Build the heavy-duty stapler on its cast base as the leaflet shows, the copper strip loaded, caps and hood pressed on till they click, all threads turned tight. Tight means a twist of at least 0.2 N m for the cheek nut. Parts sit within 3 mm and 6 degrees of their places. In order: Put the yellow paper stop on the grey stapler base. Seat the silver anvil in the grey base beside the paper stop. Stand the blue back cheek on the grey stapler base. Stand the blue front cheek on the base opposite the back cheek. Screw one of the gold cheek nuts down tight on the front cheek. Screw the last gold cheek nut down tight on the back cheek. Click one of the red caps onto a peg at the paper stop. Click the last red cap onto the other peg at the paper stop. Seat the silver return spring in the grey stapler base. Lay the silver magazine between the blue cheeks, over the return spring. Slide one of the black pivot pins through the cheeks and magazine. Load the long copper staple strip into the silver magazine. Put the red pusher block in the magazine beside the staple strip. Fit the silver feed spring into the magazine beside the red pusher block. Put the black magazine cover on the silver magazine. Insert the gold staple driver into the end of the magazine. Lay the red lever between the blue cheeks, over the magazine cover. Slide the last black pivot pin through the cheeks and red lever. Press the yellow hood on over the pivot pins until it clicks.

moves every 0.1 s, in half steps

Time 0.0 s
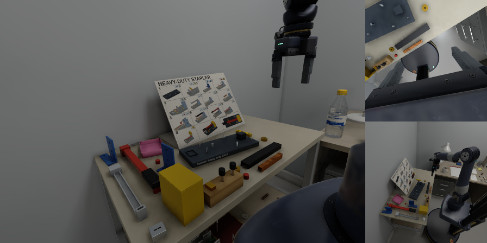C517 R581518382500600500594500535110e566418310

R500500500500500500460
R494512511500498500460
R487530533500494500460
R478554557500490500460
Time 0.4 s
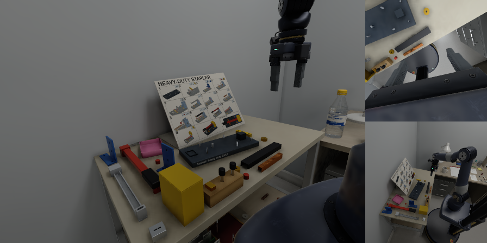C517 R579522387500600500593500537085e566419314

R471574577500486500460
R466586586502484500460
R465588590502484500460
R465588592502484500467
